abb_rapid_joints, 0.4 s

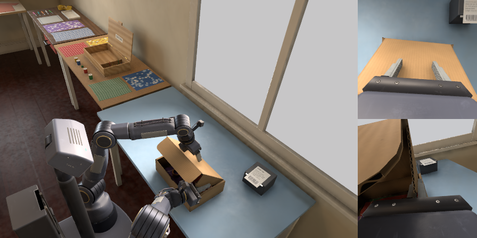R joints -35 13 -6 135 -137 58 145, 492 -129 108, 99 -7 -14, -9 -99 -10, 3. L joints -52 32 -23 62 -15 81 32, 512 4 187, 34 0 -94, 0 -100 0, 80. Torso joints 265. Base. Camera -51 -619 1070, 47 62 -63, 81 -58 3
T_ROB_R: MoveAbsJ [-35.4,12.8,-6.4,134.9,-136.9,58.0,145.1], vmax, fine, tool0;
T_ROB_R: g_MoveTo 2.8;
T_ROB_L: MoveAbsJ [-52.2,32.2,-22.6,62.4,-15.5,81.0,31.8], vmax, fine, tool0;
T_ROB_L: g_MoveTo 79.8;
Set_torso [264.9];
Set_base [0.0,0.0,0.0];

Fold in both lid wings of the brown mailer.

T_ROB_R: MoveAbsJ [-34.9,12.4,-6.6,135.0,-137.6,57.5,145.8], vmax, fine, tool0;
T_ROB_R: g_MoveTo 19.8;
T_ROB_L: MoveAbsJ [-52.3,32.0,-22.6,62.9,-15.6,80.8,32.0], vmax, fine, tool0;
